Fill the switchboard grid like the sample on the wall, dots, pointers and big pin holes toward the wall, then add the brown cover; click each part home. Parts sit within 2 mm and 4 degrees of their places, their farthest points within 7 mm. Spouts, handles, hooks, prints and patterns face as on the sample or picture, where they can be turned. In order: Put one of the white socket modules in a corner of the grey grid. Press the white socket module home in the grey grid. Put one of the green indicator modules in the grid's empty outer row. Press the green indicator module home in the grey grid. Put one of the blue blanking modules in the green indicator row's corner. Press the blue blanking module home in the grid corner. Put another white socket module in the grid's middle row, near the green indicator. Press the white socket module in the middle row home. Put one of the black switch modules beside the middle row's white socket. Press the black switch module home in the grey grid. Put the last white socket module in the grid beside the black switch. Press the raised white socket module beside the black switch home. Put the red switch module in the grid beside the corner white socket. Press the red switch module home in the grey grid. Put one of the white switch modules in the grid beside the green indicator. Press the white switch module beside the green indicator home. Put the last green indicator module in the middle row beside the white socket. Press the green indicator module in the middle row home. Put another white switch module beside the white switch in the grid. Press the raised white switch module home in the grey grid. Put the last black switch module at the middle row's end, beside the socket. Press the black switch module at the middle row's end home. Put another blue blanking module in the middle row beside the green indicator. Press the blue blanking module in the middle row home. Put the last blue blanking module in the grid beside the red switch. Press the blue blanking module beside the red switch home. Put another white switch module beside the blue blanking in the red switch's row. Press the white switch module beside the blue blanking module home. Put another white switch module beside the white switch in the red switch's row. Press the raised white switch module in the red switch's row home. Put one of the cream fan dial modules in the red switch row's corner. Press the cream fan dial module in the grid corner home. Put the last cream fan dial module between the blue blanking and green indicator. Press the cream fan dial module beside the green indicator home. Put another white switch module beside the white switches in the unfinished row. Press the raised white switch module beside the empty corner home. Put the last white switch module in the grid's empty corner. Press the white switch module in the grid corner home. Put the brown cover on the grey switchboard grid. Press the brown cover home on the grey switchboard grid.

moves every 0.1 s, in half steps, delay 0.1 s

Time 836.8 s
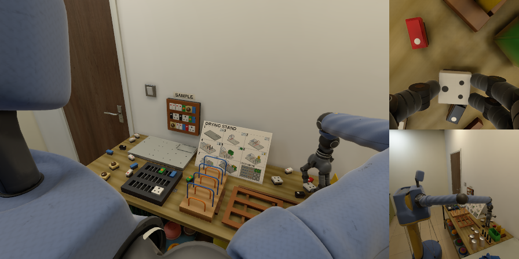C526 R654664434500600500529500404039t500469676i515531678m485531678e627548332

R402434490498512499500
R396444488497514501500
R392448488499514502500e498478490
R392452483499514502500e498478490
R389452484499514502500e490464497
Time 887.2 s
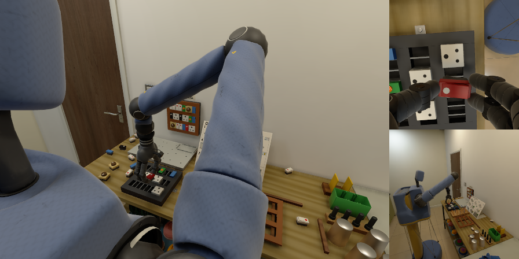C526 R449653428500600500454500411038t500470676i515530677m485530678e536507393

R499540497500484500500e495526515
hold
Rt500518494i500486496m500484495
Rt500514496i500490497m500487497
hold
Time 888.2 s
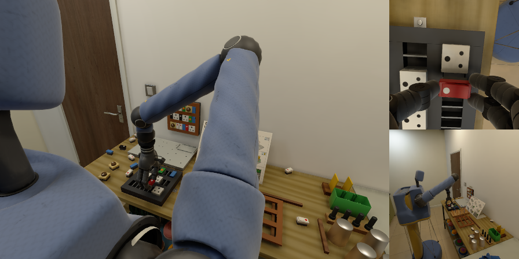C526 R450661428500600500462500407038t500469677i515530678m485531678e534512397

hold
R498500499500498504500
R500504500499496506500
R503512499
R501516498
R496516498
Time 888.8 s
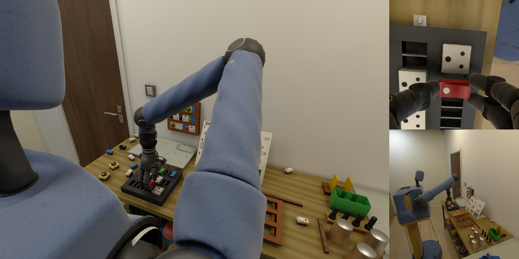C526 R450662428497600499464498407038t500469677i515530678m485531678e537514397

R496512498
R496512498
R498516499
R498524499
R498528499e495520511
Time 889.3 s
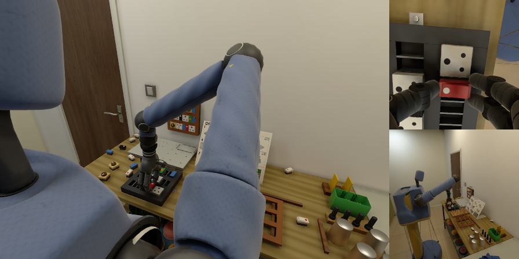C526 R450666428497600499464498407038t500469677i515530678m485531678e536517399

R498520499
R498512499t500517495m500486496
Rt500519494i500487498m500484496
Rt500521493i500485497m500483495
Rt500516495i500489498m500487497
R499504497t500505499i500496500m500495499
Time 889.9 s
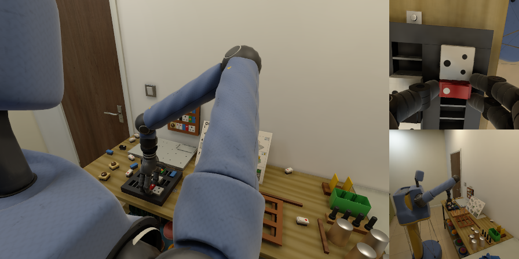C526 R450669428497600499464498407038t500470676i515530677m485531678e535519400

R499498497t500499500i500501500m500501500
R498496499t500497500i500502500m500502500
R496490498500498500500t500497500i500503500m500503500
R497466496498498499500t500496500i500504500m500504500
R495442488496500500500t500495500i500505501m500504500
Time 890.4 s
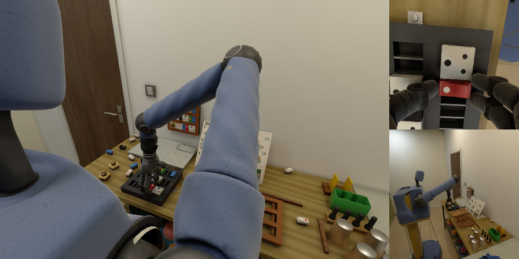C526 R450667428497600498465498407044t500466677i515533677m485534678e536518399

R482450457493500501500i500503501e505472485
R470474431490500502500m500501500e497490496
R477498448491500500500e495504504
R491508487
R498518504
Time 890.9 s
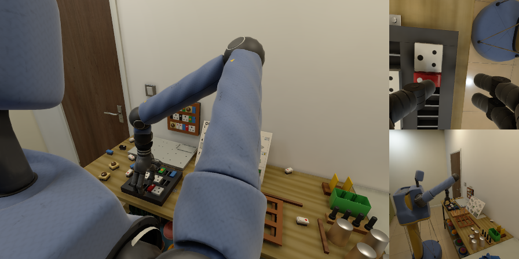C526 R446660418497600493464492407052t500462677i515537678m485537678e536513397

R500524504
R500530504
R500534504
R499526502
hold
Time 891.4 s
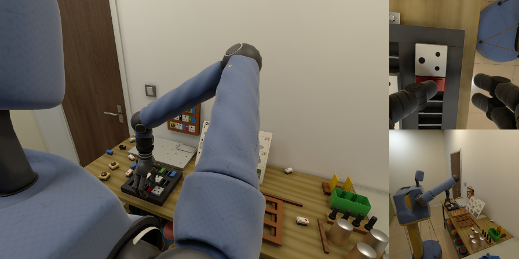C526 R447665420497600494464493407048t500466675i515537678m485537678e535517399

Rt500494503
Rt500493503
R499510497t500487503i500504500m500504499
R503476499t500480503i500508500m500508499e514488489
R511436505t500477503i500508500m500508500e525460472
R520400506t500489501e537438458
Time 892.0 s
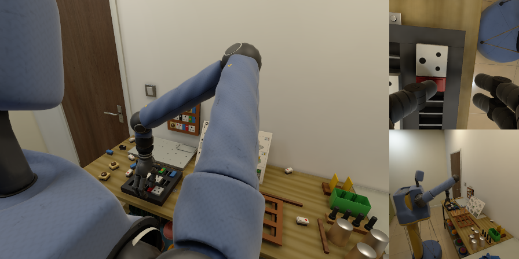C526 R447664420498600494464493407058t500459677i515539678m485540678e535516398

R531388500497502501500t500501499e543432450
R546396494498512499500t500506499e555438445
R562408489499520497500t500506499e566448441
R580426480499524497500e577460438
R590444474499526497500e585468435
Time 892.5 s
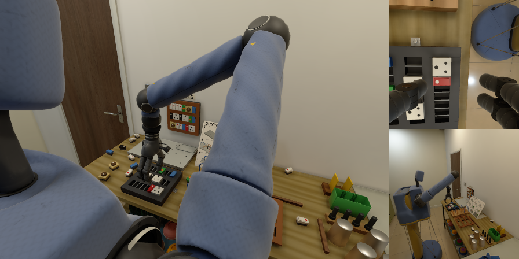C526 R458639420497600493457492410070t500452677i515545678m485545678e548500385

R598466467499526497500e588482437
R602480462498526495500e587492439
R604496459498526495500e589502440
R601504460499526497500e587508439
R603510461500526496500e587512439
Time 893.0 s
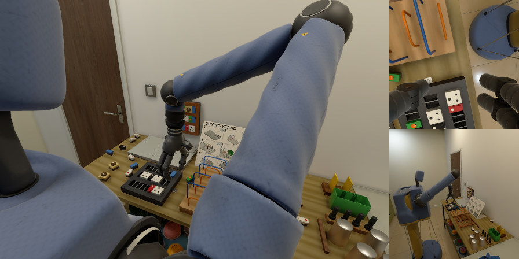C526 R484631411497600494437493422069t500453676i515545678m485545678e571495367

R605516461500526496500e583516439
R602518462500524496500e580520435
R602518467500524496500e577520434
R604518468500526496500e576524431
R605518470500526496500e575526428
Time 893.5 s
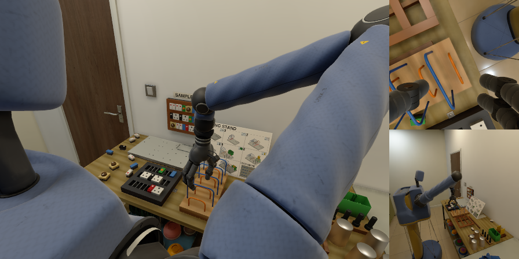C526 R512635402497600495421495439069t500453676i515545678m485545678e593499350

R606522473501526498500e569532425
R606522478502526496500e568532425
R605522479500526496500e575554428
R605522479500526496500e578572427
R607526483500526496500e569566425
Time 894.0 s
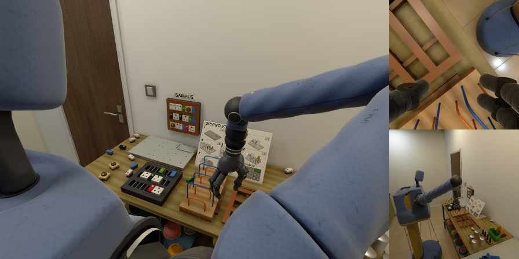C526 R540641395498600497409496459069t500453676i515545678m485545678e612508330

R607526485502526496500e553548426
R606524487502524496500e543540430
R607524489502524496500e539540432
R606526491502526496500e534542437
R606526494502526496500e538558439
